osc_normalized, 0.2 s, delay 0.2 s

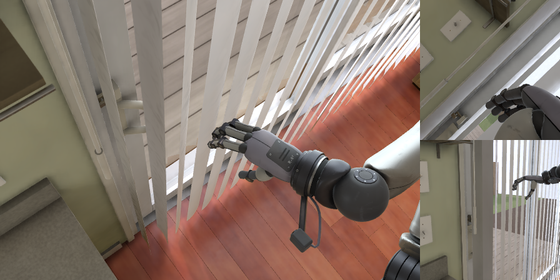R 437 -27 1311, 52 17 -84, 84 10 54, 59, tips 13 3 105, 18 75 105, 3 76 105, -10 74 102. Camera 321 213 1985, 22 -33 -92, -72 -69 8

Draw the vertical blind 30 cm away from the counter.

[0.122, 0.137, -0.097, -0.335, -0.147, 0.144, -0.12, 0.000, 0.024, 0.001, 0.000, -0.026, 0.000, 0.000, -0.025, 0.000, 0.000, -0.019, 0.000]
